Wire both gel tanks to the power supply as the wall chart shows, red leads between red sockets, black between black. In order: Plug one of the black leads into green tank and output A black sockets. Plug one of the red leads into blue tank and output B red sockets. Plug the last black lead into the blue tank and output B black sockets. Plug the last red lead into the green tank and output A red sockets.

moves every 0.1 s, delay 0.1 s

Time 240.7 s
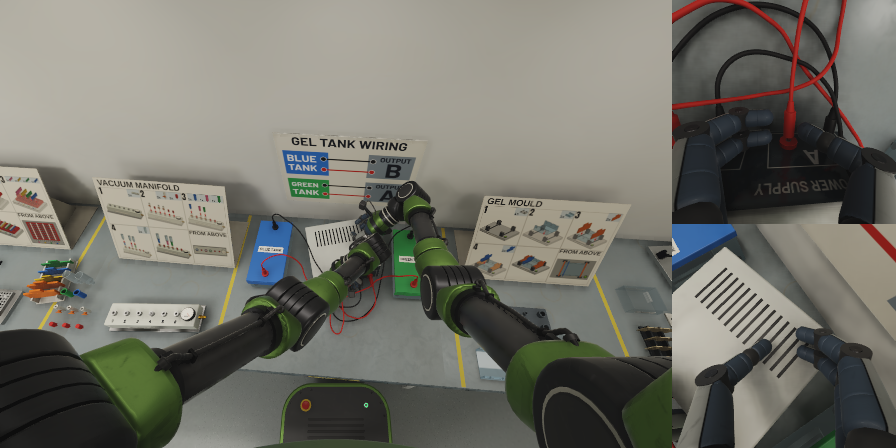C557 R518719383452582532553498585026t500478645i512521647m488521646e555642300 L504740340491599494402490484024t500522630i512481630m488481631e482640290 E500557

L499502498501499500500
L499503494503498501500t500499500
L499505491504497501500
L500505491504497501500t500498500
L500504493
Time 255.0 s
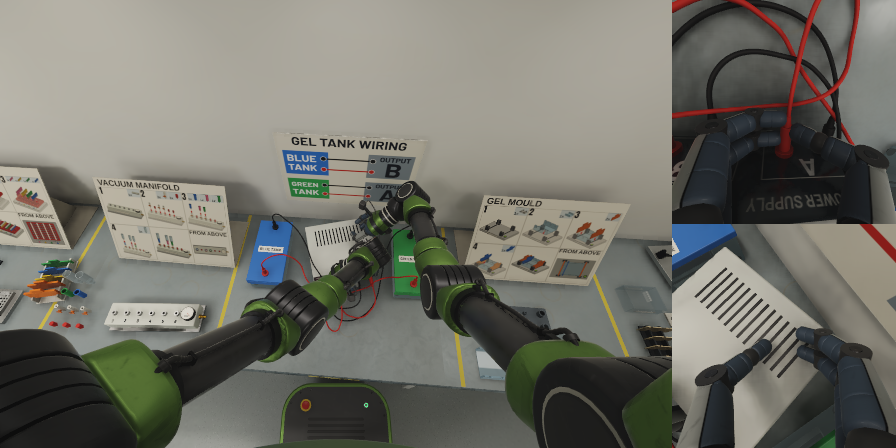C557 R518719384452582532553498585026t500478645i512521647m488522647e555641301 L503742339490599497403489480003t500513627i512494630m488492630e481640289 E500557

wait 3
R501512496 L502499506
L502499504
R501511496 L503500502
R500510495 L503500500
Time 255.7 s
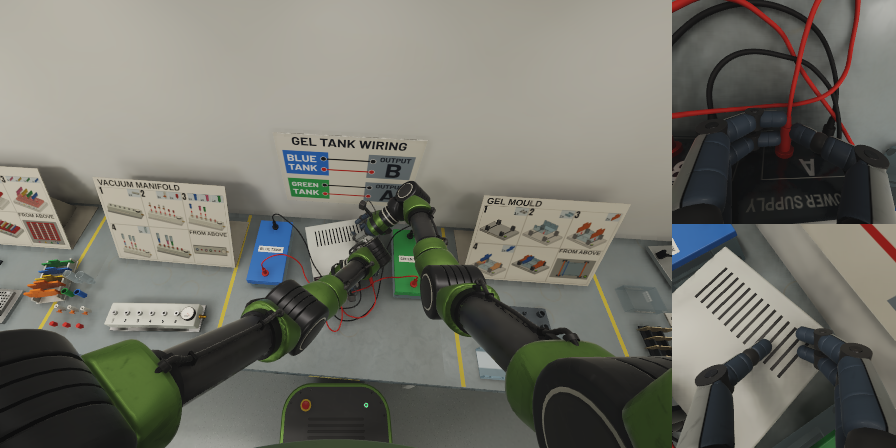C557 R518719384452582532553498585026t500478645i512521647m488521647e555641301 L503742339490599498403490480003t500514627i512494630m488492630e481641288 E500557

R500510495
L502500500
hold
hold
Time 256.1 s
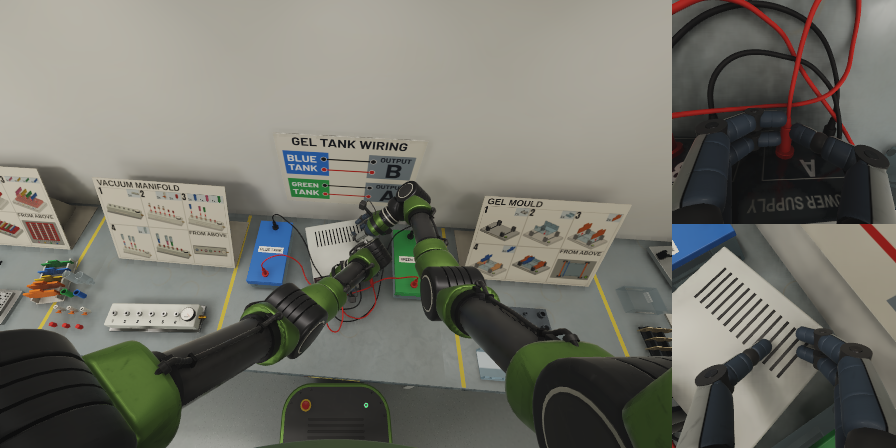C557 R518719383452582532553498585026t500478645i512521647m488521646e555642300 L504742338490599498403490480003t500514627i512494630m488492630e481642287 E500557

hold
Lt500482488i500514490m500515490
L502500501t500491495i500504495m500506495
Rm500511504 Lt500501501i500493499m500495499
R500509495 Lt500505503i500489501m500491501
R500505495 Lt500505503i500488501m500490500
R500500496 Lt500505503i500492502m500493501
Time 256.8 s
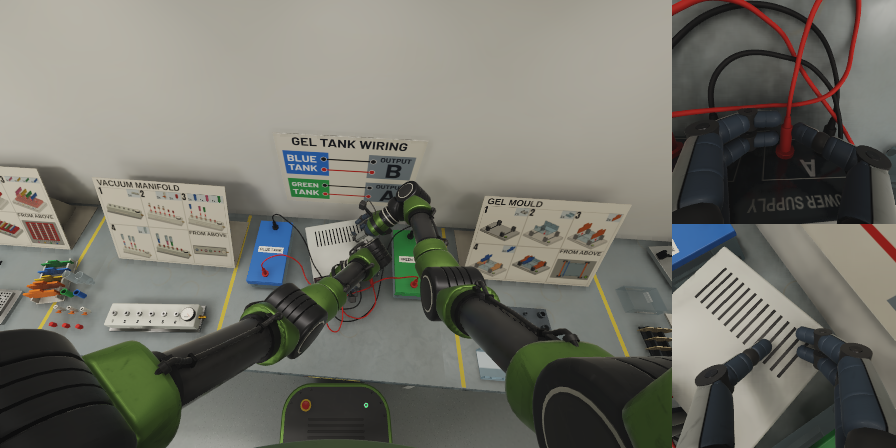C557 R518719383452582532553498585027t500478645i512521647m488522647e555642299 L504742338490599498403490480016t500518629i512485630m488485630e481641287 E500557

R500489498 Li500497500m500497500
R500477500 L500499500
R500463501m500506501 L500494499m500501500
R499453500m500494498 L501488497t500499499
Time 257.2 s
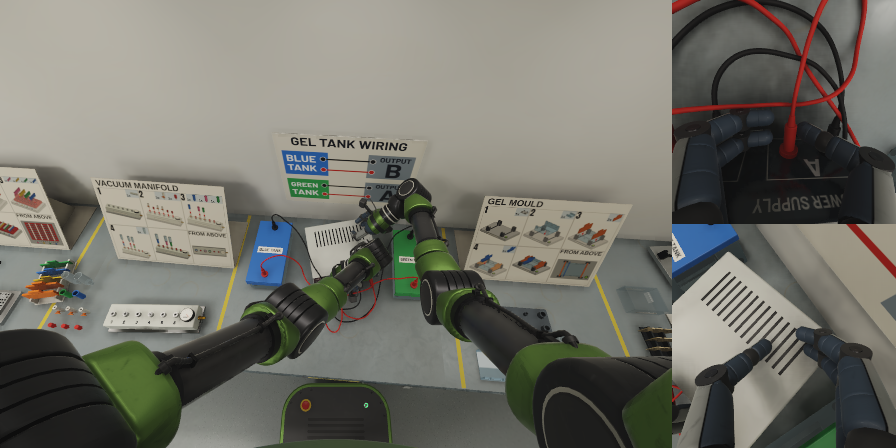C558 R518713381452583530554500584031t500478645i512521647m488531650e555643295 L504742337490599498403490480022t500521631i512482630m488482631e480642285 E500557

R499449498m500491497 L502477494
R499449498m500492497 L504470492
R499458498 L504469491t500499499
R499468499 L503474492
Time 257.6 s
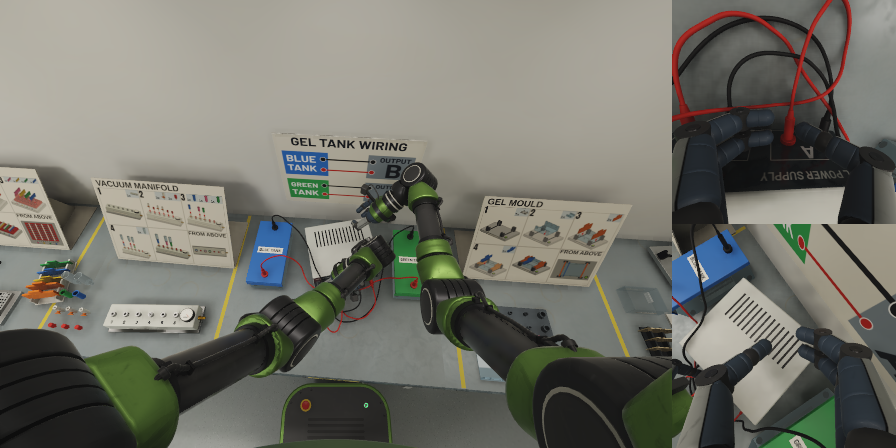C557 R518697382452582530554500584027t500478645i512521647m488522647e555645293 L506734336490600498402490480020t500520630i512482630m488483630e476646280 E500557

R499482500 L501484494t500499500
hold
R499497499
hold
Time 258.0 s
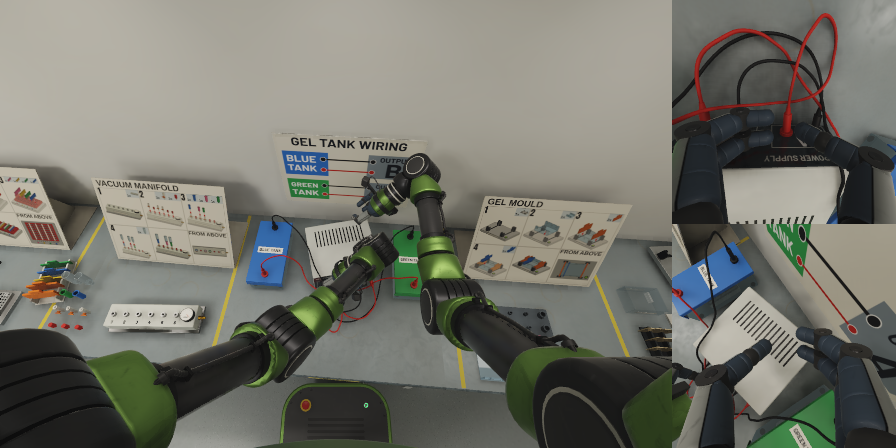C557 R518693382452582530554500584027t500478645i512521647m488522647e555645293 L506730335490599498402490480020t500519630i512482630m488483630e475648277 E500557

hold
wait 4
L499499498
hold
hold
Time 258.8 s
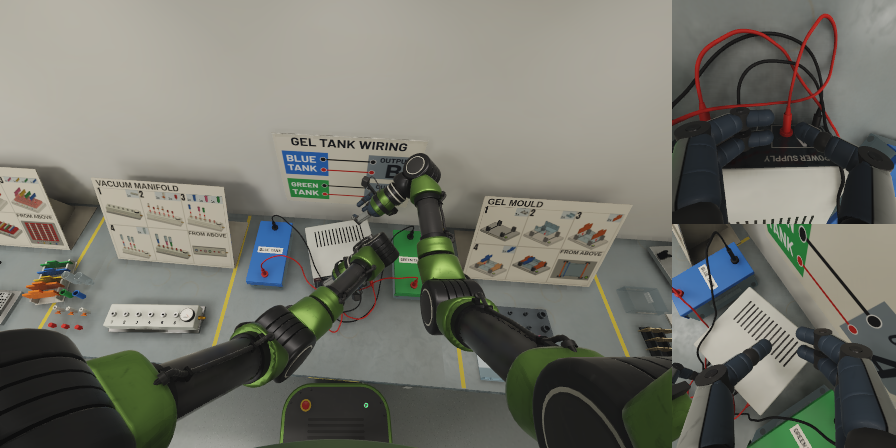C557 R518693382452582530554500584027t500478645i512521647m488522647e555645293 L506730335490599498402490480019t500519630i512482630m488483630e475648277 E500557

hold
hold
R502498498502500500500t500491500i500509500m500508500 L499497499501500499500t500508500i500492500m500491500
R505497498504500500500t500483500i500517500m500516500 L499493499503500496500t500517503i500483503m500483503
R511495496508500499500t500476500i500524500m500524500 L499487498507500493500t500523514i500476515m500476515
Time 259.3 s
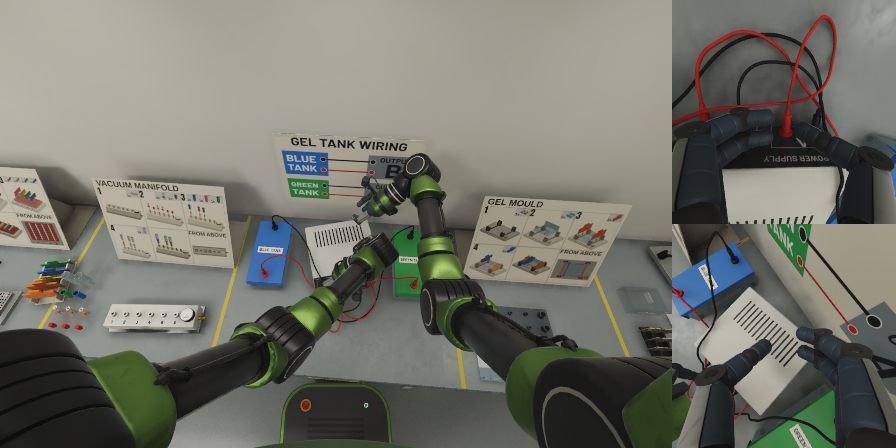C557 R518693382452582531553500584034t500474645i512525647m488525647e555646292 L506729334491600498402490480027t500523630i512479630m488479631e474649276 E500557

R516493494512500499500t500481500i500519500m500520500 L498482496510500489500t500521514i500477515m500477515
R520491492515500498500 L498477495512500486500t500513510
R522489491516500498500 L497474495513500484500t500508505i500494504
R524488490516499497500 L497472495515500483500t500503502m500498501
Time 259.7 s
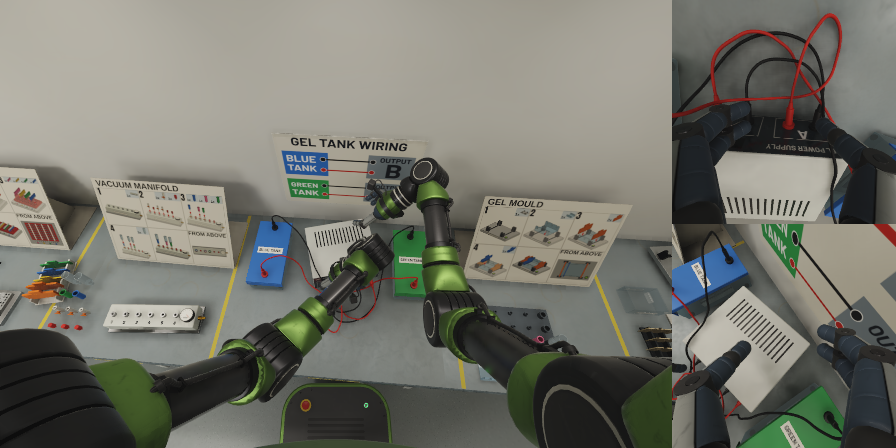C557 R524690381453578541553488584077t500452646i512546647m488547647e557650284 L506723334503600509402505480076t500546644i512453646m488453646e465655266 E500557

R525488489516499496500 L497470495516499482500t500502501
R526487489516499495500 L498465496515498481500
R526487487516499494500 L497460498514496481500
R527486486515499493500 L494453500511493481500
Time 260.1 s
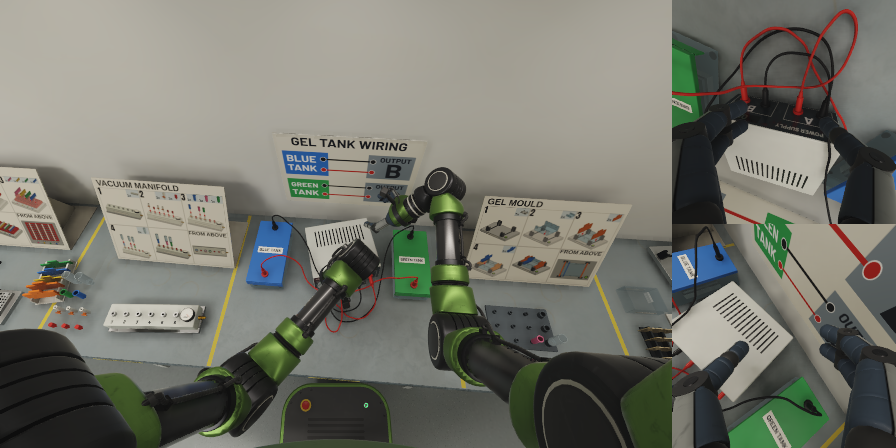C557 R532686378455571554552471581079t500452645i512547647m488548647e559654275 L506713333522594525406528481079t500549646i512452647m488452646e454658254 E500557

R528486485515499492500 L490448502509489481500
R528485485514499491500 L482446505507486481500
R529485485514499491500 L474449507506484481500
R529484484513499490500 L465454508506483483500
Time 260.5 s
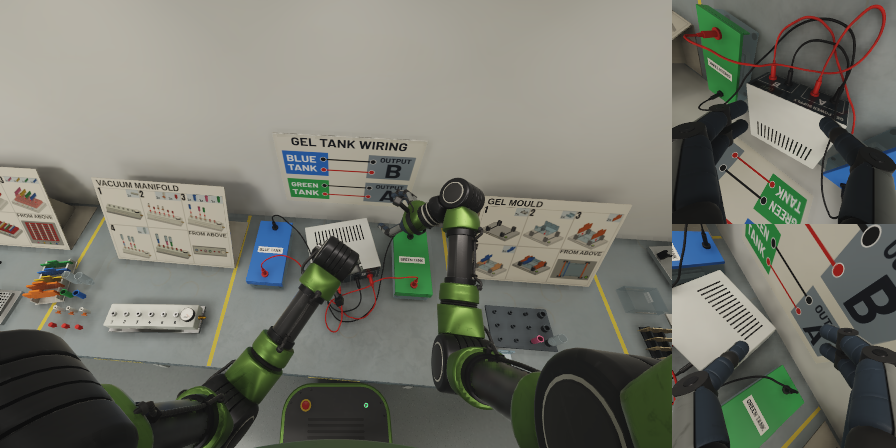C557 R542682374461565565547453575079t500452645i512547647m488548647e559657266 L503696335538584539417549474080t500549646i512453647m488452646e448659247 E500557

R529484483512499489500 L458459509505482484500
R529484482512499488500 L452464510505481485500
R529484482511500487500 L447469511505480486500
R530485482511500487500 L444473511505479487500
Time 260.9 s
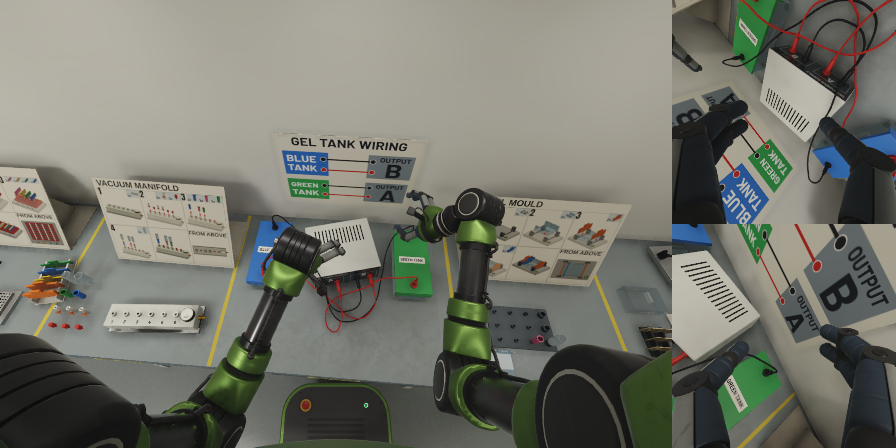C557 R552677369467559573540438568079t500452645i512547647m488548647e559658258 L489683339543574552434565462080t500549646i512453647m488452646e445659241 E500557

R530485482510500487500 L441477510505478489500
R531484482509500486500 L438479510505477490500
R531484482509500486500 L436482509505477491500
R531484482508501485500 L434482509506477492500
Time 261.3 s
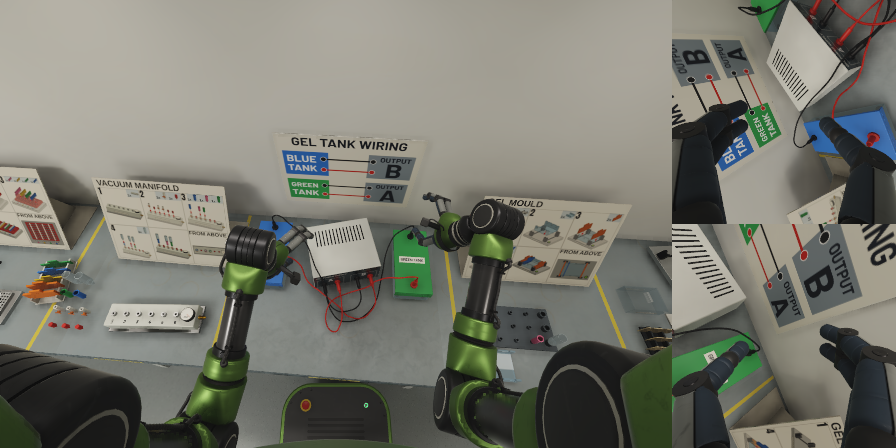C557 R562672364476555580529426560079t500452645i512547647m488548647e558659252 L470675343538565565454575452080t500549646i512453647m488452646e445659236 E500557

R530484481508501485500 L433483508507477492500
R530484481507501485500 L432483507507477493500
R530483481507501484500 L432482506507478494500
R530483481506502484500 L432481505508479496500
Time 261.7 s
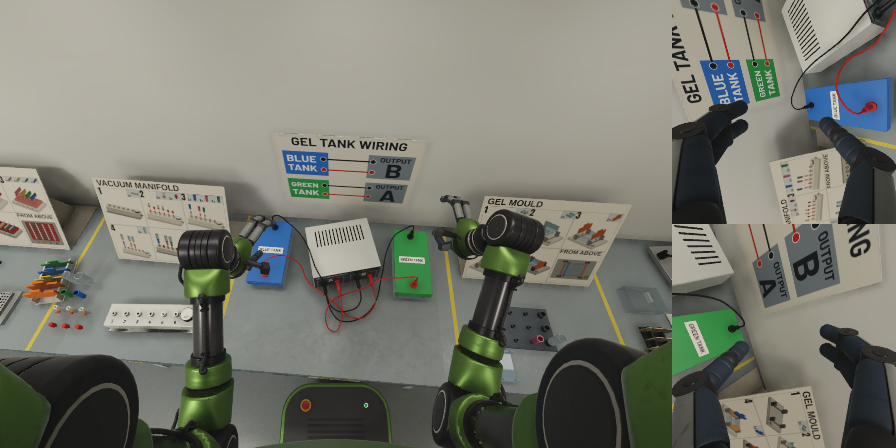C557 R574666358486550585515416552079t500452645i512547647m488548647e557659246 L445669347523556579476582449080t500549646i512453647m488452646e447659234 E500557

R530483481506502484500 L433480505508479497500
R529484482506502485500 L435478504508480498500
R527484483505502486500 L440477503508482498500
R521487486504501488500 L451480502507486499500
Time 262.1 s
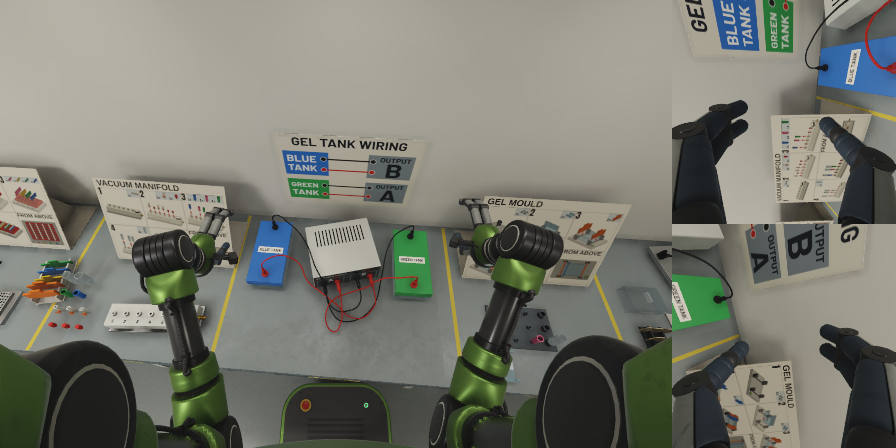C557 R582661353495547588502412547079t500452645i512547647m488548647e555659241 L426663348509549587489587452080t500549646i512453647m488452646e448659237 E500557

R515490489503501491500 L465485501505490500500
R509494493 L480491500
hold
L497498499
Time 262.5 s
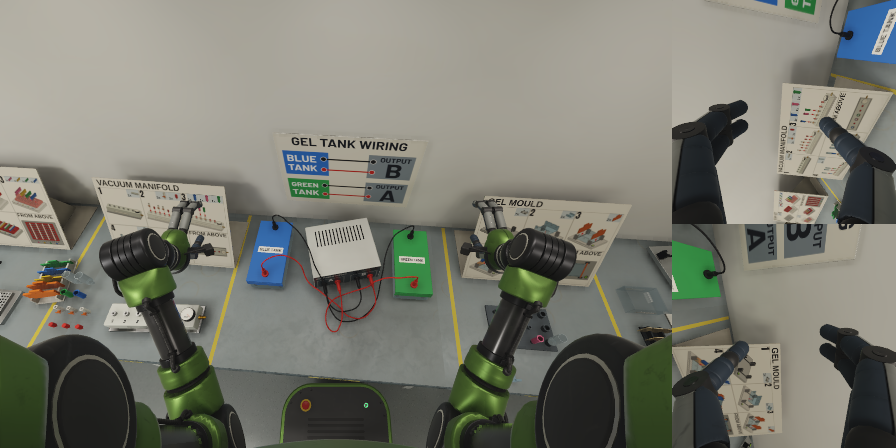C557 R587658350500544590494410544079t500452645i512547647m488548647e554659240 L414658349500545589494589455080t500549646i512453647m488452646e448659239 E500557

hold
hold
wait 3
L501500498
hold
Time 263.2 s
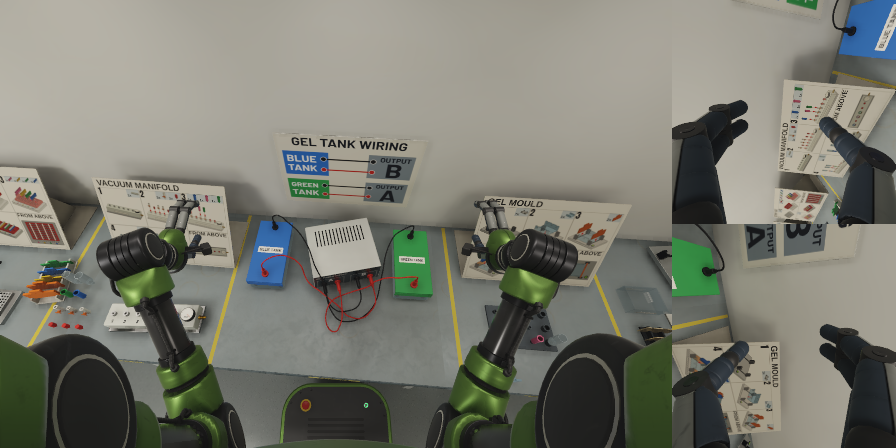C557 R588658350500544590494410544079t500452645i512547647m488548647e554659239 L414658349499545589494589455080t500549646i512453647m488452646e448659239 E500557

hold
L500499499
hold
hold
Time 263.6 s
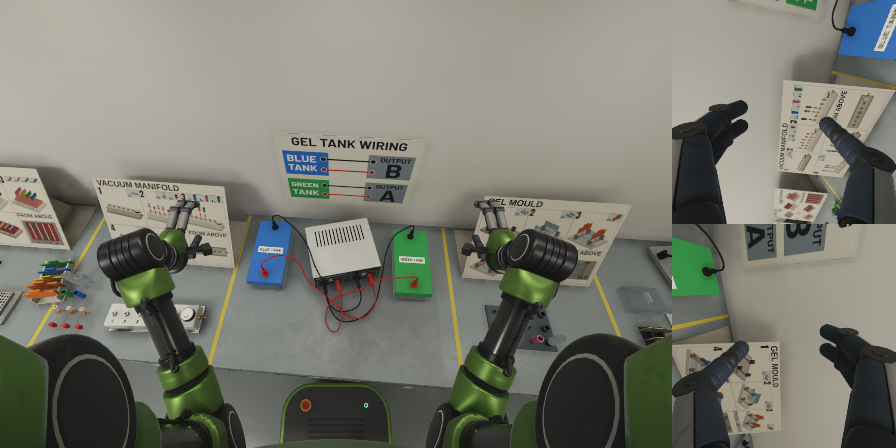C557 R588658350500544590494410544079t500452645i512547647m488548647e554659239 L414658349499545589494589455080t500549646i512453647m488452646e448659239 E500557

hold
hold
hold
hold
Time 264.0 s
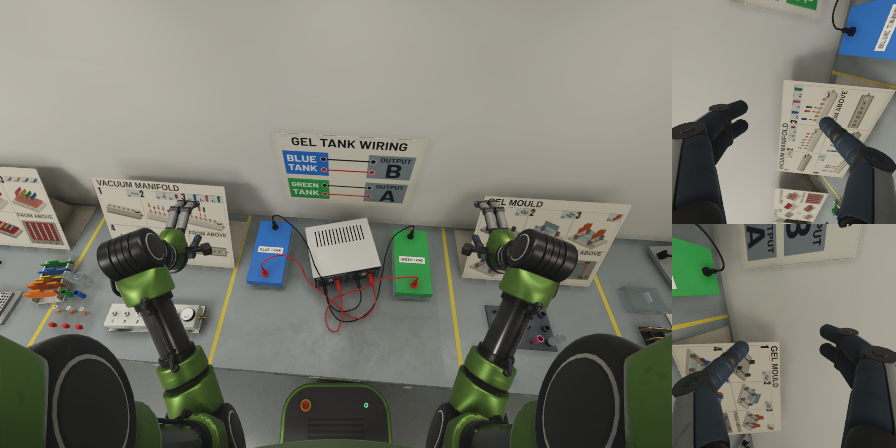C557 R588658350500544590494410544079t500452645i512547647m488548647e554659239 L414658349499545589494589455080t500549646i512453647m488452646e448659239 E500557

done
